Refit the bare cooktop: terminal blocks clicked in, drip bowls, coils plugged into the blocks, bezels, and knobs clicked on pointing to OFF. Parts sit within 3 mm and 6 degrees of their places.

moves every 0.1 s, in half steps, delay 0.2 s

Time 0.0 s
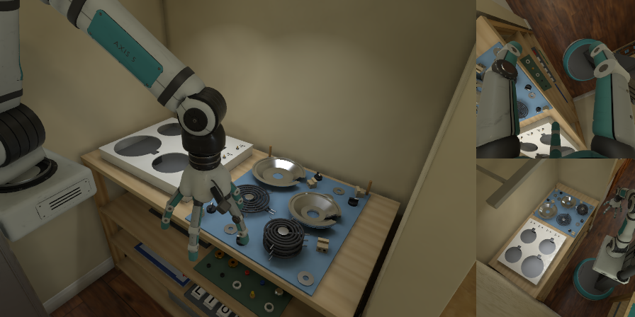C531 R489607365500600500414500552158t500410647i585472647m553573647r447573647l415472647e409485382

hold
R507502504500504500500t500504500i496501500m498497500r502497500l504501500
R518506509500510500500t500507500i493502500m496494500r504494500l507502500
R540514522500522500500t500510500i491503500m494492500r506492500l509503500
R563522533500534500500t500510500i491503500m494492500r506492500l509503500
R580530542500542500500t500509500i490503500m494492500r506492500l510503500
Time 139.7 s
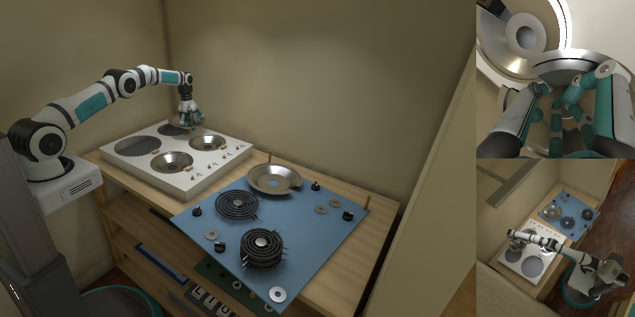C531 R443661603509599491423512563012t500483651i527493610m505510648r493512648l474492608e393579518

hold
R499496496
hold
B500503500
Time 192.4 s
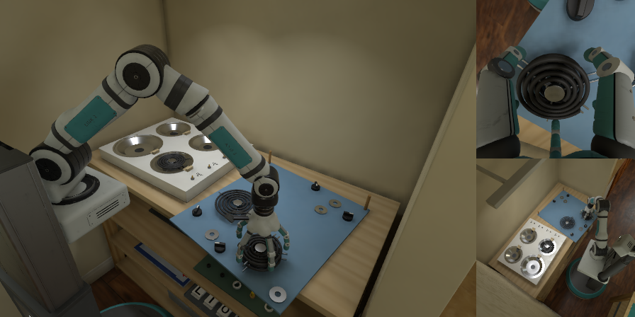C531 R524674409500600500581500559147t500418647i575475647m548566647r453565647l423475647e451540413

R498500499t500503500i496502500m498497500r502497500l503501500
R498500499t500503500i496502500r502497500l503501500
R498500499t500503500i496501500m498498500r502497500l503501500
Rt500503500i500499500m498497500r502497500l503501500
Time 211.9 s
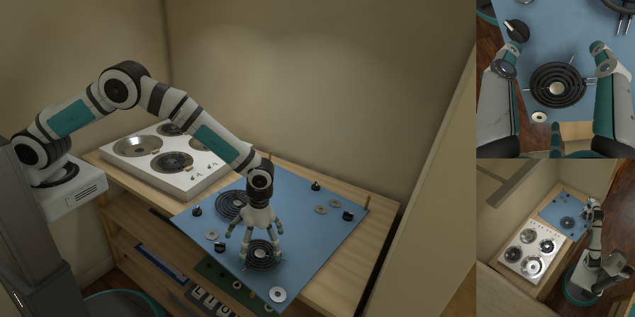C531 R522669410500600500598500480158t500410646i586472646m553573647r447573646l415472646e435551424

hold
hold
hold
hold
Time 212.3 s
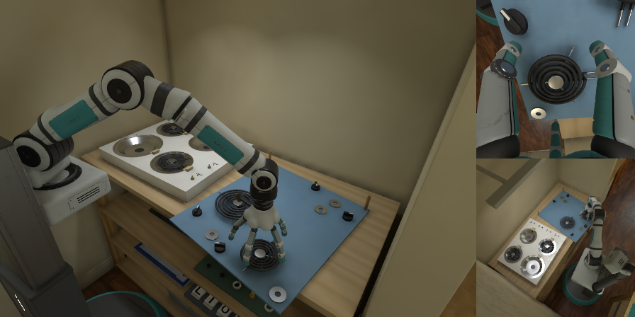C531 R523668409500600500598500480158t500410646i586472646m553573647r447573646l415472646e438550421

hold
hold
hold
hold
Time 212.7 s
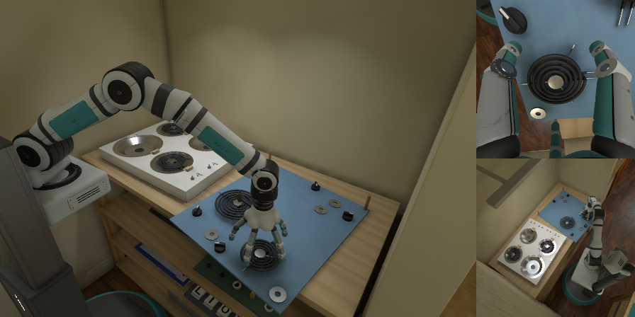C531 R524669408500600500598500480158t500410646i586472646m553573647r447573646l415472646e438551421

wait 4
R501514498
R503530497
R503540497
R501538496
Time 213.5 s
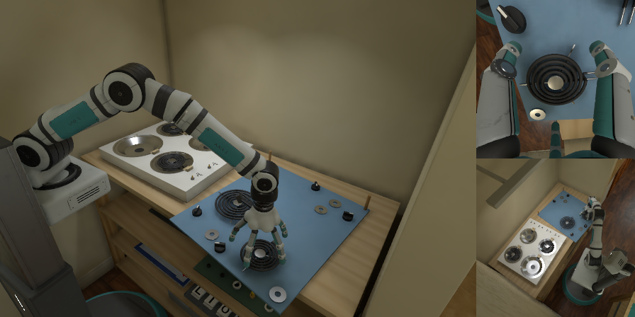C531 R524671408500600500598500480158t500410646i586472646m553573647r447573646l415472646e439552421

R499530498500502500500
R498516499
R498506501
hold
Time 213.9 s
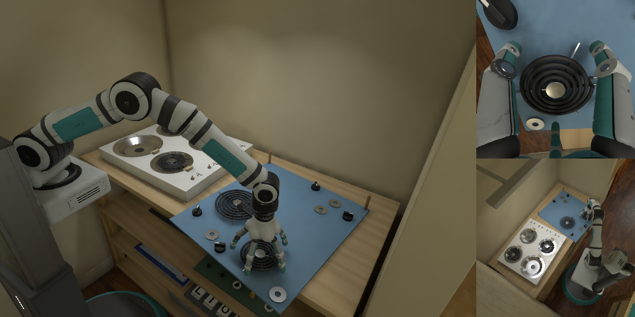C531 R525679408500600500598500479158t500410646i586472646m553573647r447573646l415472646e442557420

R498498499
hold
Rt500503500i497501500m499498500r501498500l503501500
Rt500506500i494502500m497496500r503496500l506502500
R498500499m497496500r503496500
Rt500504500i495502500m497496500r503496500l505502500
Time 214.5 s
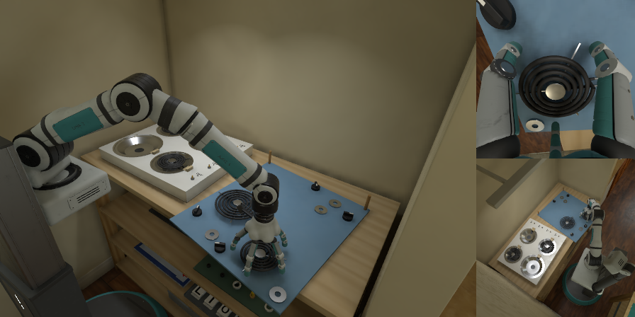C531 R525679408500600500598500479158t500412646i584472646m552571647r448571647l417473646e442558420

R498500499t500503500i495502500m497496500r503496500l505502500
R498500501t500503500i495502500r503496500l505502500
Rt500503500i495502500m498497500r503497500l505501500
R498500499t500503500i495502500m498497500r503497500l505501500
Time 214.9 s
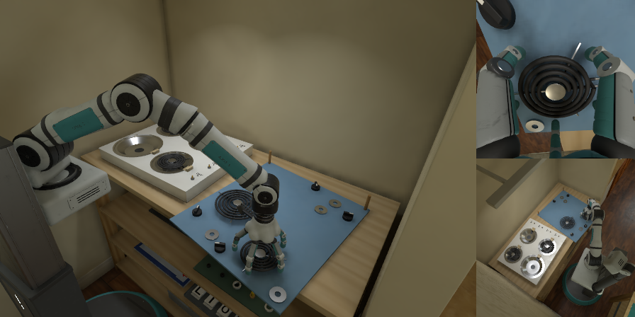C531 R525680408500600500598500479147t500418647i576475647m548566647r452566647l424476647e442558420

R498500499t500503500i495502500m498497500r503497500l505501500
R498500499t500503500i495502500m498497500r503496500l505502500
R498500499t500504500i499500500m498497500r502496500l501500500
R498502499t500504500i500499500m498497500r502496500
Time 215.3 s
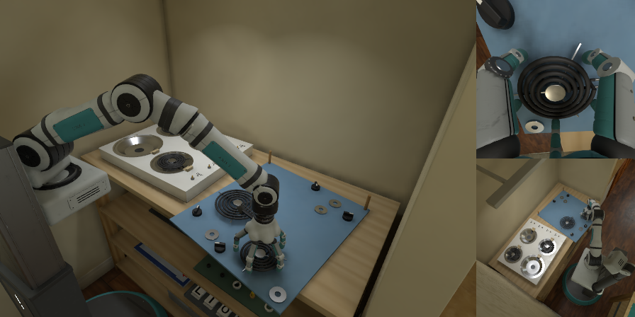C531 R525680408500600500598500479138t500422647i572477646m545562647r456562647l429477646e442558420

Rt500504500m498497500r499500500
Rt500499500m497497500
Rt500508501i486505501m493491501r508489501l513505501
Rt500518501i473509500m485479500r517478500l527509500
Rt500526500i463512498m479470498r523469497l537512498
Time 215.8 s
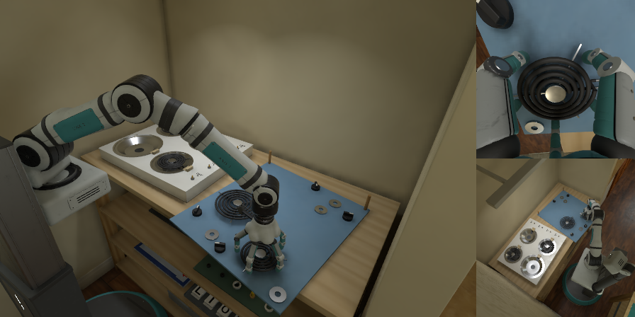C531 R525681408500600500598500479132t500425647i571477646m543559647r457559647l429477646e443559420

hold
Rr521470497
Rm479471498
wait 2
R496482501
R494464505
R490450526500506500500
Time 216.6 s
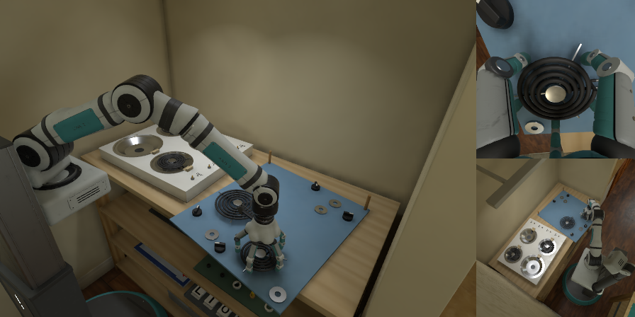C531 R525681408500600500598500479129t500427647i569477646m543558647r458558647l431478646e443559420

R481448553500512500500
R470456583498518499500
R462468602498524501500
R460478611499526502500
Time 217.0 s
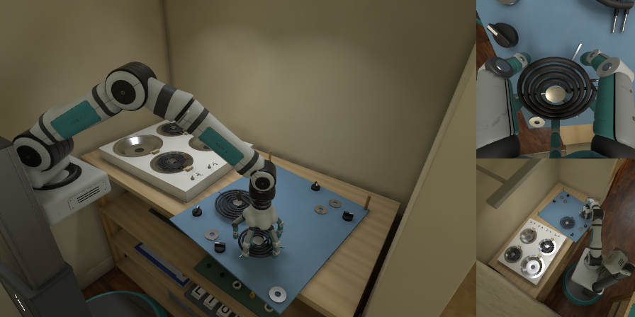C531 R522671416500600500596500473129t500427647i569477646m542558647r458558647l431478646e439552424

R459484613502526501500
R459486613502526501500
R459484613500526500500
R459484613499526502500
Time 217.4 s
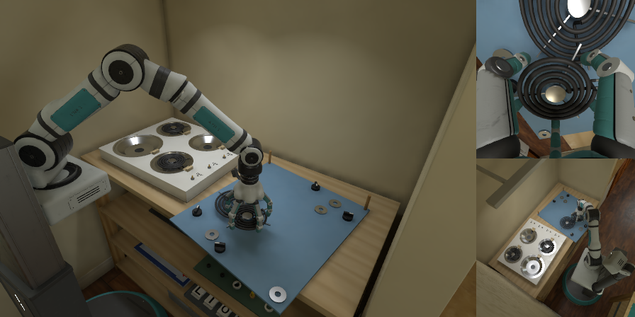C531 R513668440500600499589500454129t500427647i569477646m542558647r458558647l431478646e434543435

R457486613499528502500
R457486613502528501500
R459484613502526501500
R460486611501526502500
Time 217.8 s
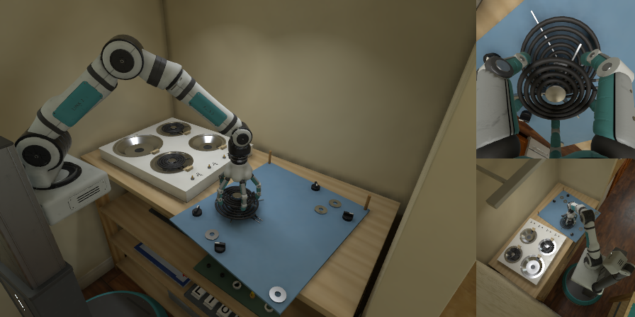C531 R505665466499600499577500437129t500427647i569477646m542558647r458558647l431478646e429539446

R459486613499526502500
R459486613500526500500
R459486613502526501500
R460486611502526501500r520469497
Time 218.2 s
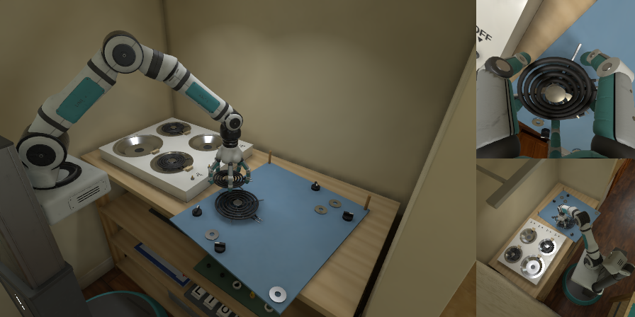C531 R496663491498600499563500423129t500427647i569477646m542558647r458558647l431478646e424538457

R460486611502526501500
R460486611502528501500
R460486611501528502500
R460484611501526502500
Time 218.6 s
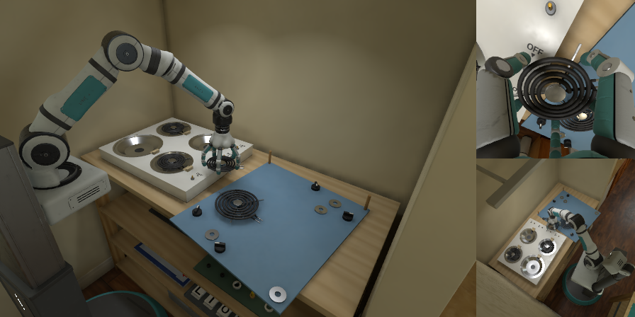C531 R488661516497600500546501411129t500427647i569477646m542558647r457558647l431477646e420540468

R460486611502526501500
R460486611502526501500
R460486611502526501500
R460486611502526501500
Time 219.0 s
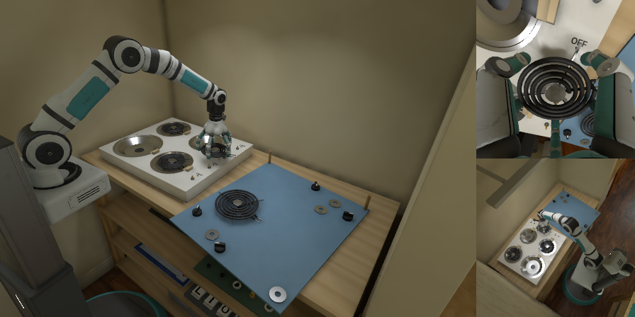C531 R479658541496600501527502404129t500427647i569477646m542558647r457558647l431477646e417544479

R460486611502526501500
R462488610502526501500
R463492606502526501500
R468500589502522501500
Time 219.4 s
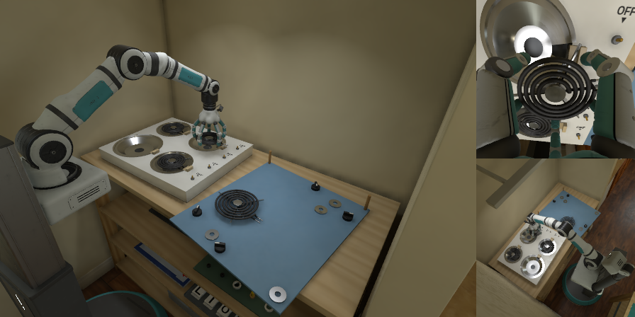C531 R470656566496600502507502400129t500427647i569477646m542558647r457558647l431477646e414553490

R474506569502516501500
R483510543502510501500
R493512519
R499508504500502500500
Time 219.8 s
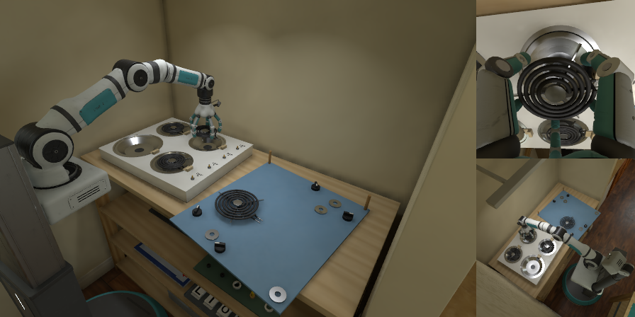C531 R464657585496600503492502400129t500427647i569477646m542558647r457558647l431477646e411566500

hold
Ri464510498m480470498
hold
hold
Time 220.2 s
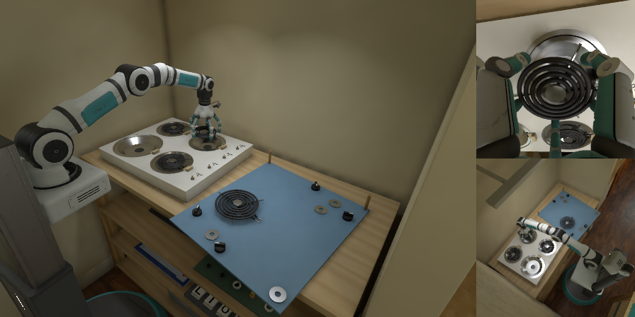C531 R464659587496600503491502400129t500427647i569477646m542558647r457558647l431477646e411571502

hold
hold
R502496494
hold
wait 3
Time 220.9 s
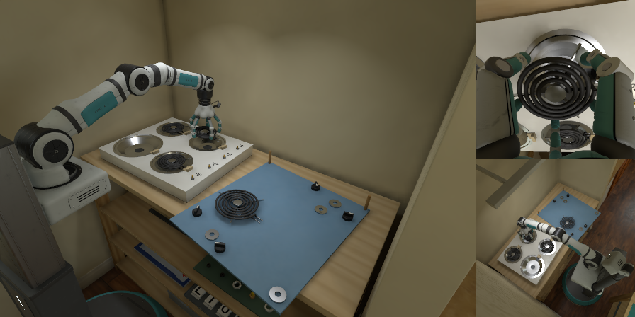C531 R464659586496600503491502400129t500427647i569477646m542558647r457558647l431477646e412570502

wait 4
R499512498
R499528498502502499500
R499538496
R499534496
R499526496
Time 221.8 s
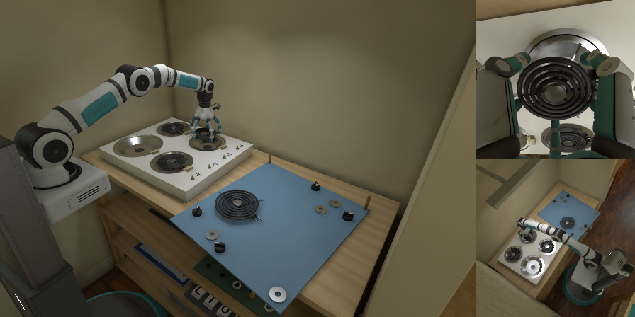C531 R464662586496600503490503401129t500427647i569477646m542558647r457558647l431477646e412571502

R501514496
R501504496
hold
hold
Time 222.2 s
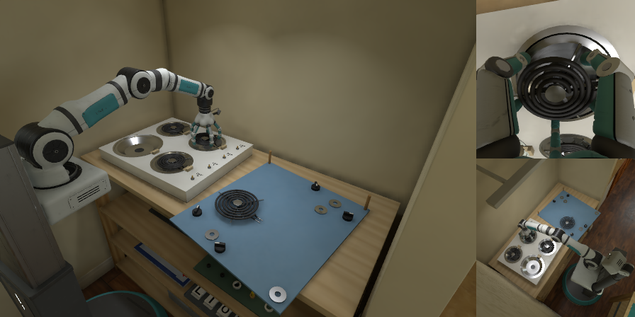C531 R464669586496600503490503401129t500427647i569477646m542558647r457558647l431477646e412574503

hold
R501496498500502500500
R501496496
R504496495498500501500
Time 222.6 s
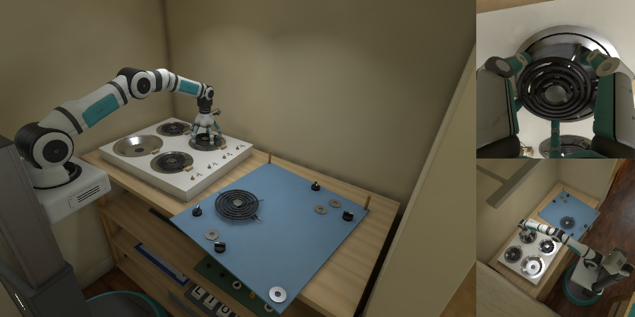C531 R464669586496600504490503401129t500427647i569477646m542558647r457558647l431477646e412574503

R506496493
R507498491
R507498491501500498500
R507496491
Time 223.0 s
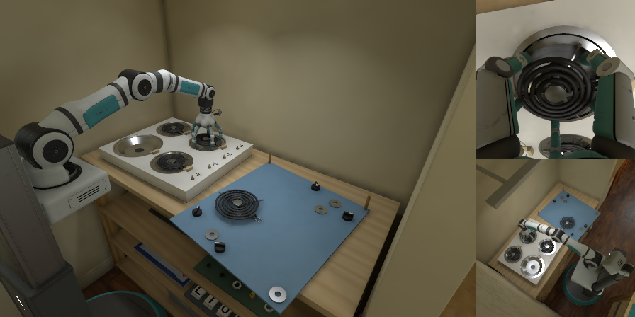C531 R465669586496600502489502401129t500427647i569477646m542558647r457558647l431477646e413575503

R507496491499500498500
R507498491l536510497
R504500493499500498500
R502500494497500497500
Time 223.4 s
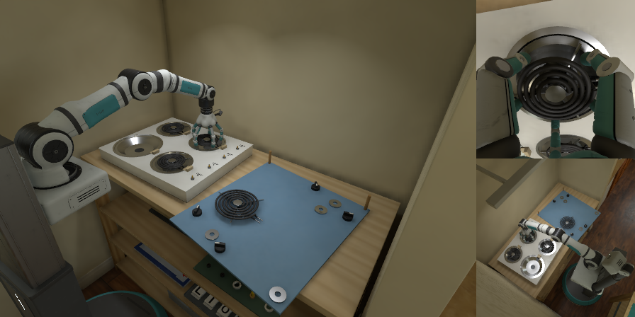C531 R466669584497600502489501401128t500427647i569477646m542558647r457558647l431477646e413575503

R499500498497500497500
R499500498499500498500
hold
hold
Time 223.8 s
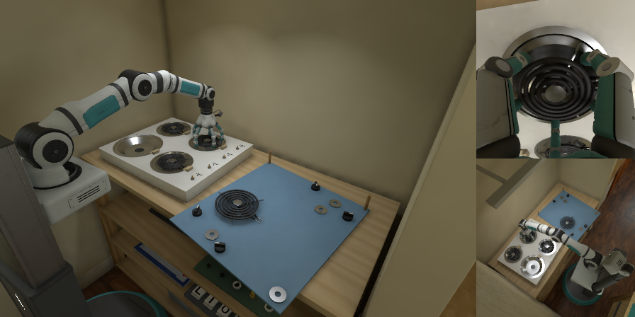C531 R467670584499600500489500401128t500426647i569477646m542558647r457557647l431477646e413575503

R501498498t500518501i473508500m484478500r515477500l527508500
Rt500506501i491503501m495492501r505492501l509503501
Rt500499500i501500500m501500500r500501500l499500500
Rm501500500
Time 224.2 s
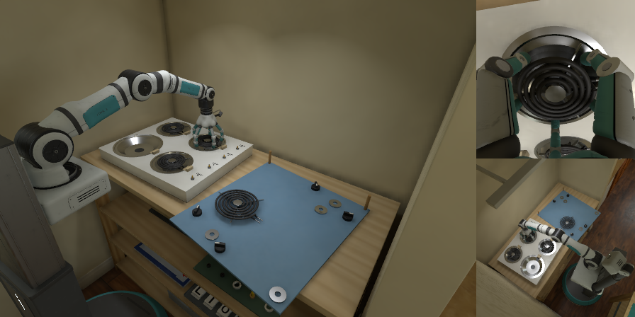C531 R467671584500600500489500401129t500426647i570477646m542558647r457558647l431477646e413576503

Rm500501500r500501500
Rt500499500i500500501l499500500
Rt500497500i502499500m501502500r498502500l498499500
Rt500494500i506498500m504505500r496505500l494498500
Rm505506500r496506500l494498500
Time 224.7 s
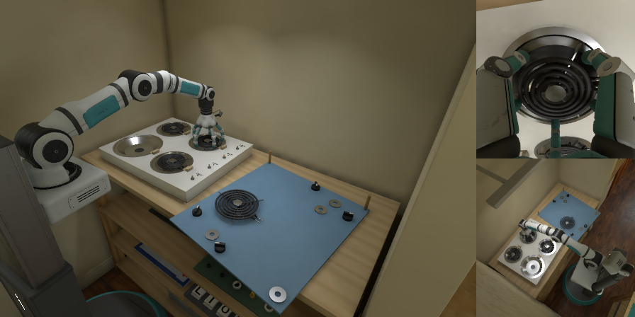C531 R467670584500600500489500401134t500424647i572476647m544560647r456560647l428476646e413576503

Ri503499500m503504500r498504500l496499500
hold
Rt500501500
hold
hold
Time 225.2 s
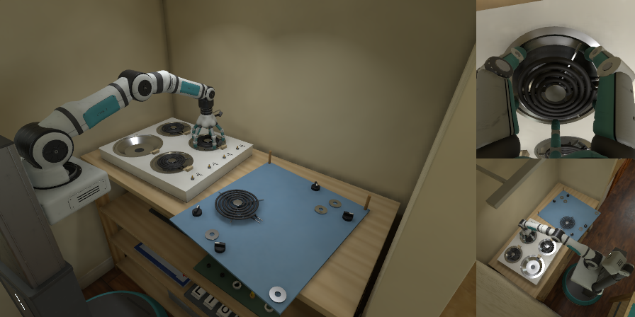C531 R467670584500600500489500401146t500419647i577475646m548566647r453565647l423475646e413576503

hold
R499482496
R500464492
R507448477501498498500
R515444456500492500500
R525456426500486500500
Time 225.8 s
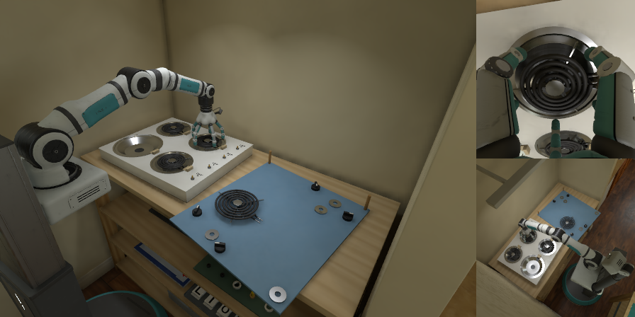C531 R467666583500600500489500401146t500419647i577475646m548566647r453565647l423475646e412573503

R533474399500484500500
R537490386500482500500
R540502383500480500500
R540508383500478500500
